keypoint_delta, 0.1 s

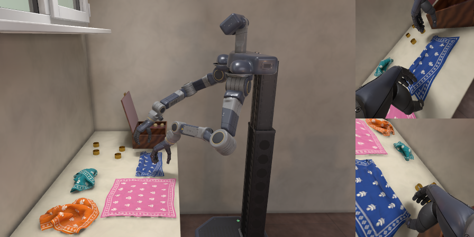R -216 648 1617, 0 100 0, -91 0 -41, 50, tips 15 15 124, 21 79 126, 4 80 125, -12 79 122, -27 82 109. L -85 667 1379, 3 100 -1, 93 -4 -36, 50, tips 15 -14 124, 21 -79 126, 4 -80 125, -13 -79 122, -28 -81 109. Base. Camera 1542, 0 29 96, 100 0 0

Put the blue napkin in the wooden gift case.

R500499489499499511500500490t500500500i500500500m500500500r500500500l500501500 L497494510492500493501498511t500500500i500500500m500500500r500500500l500500500 B500500500
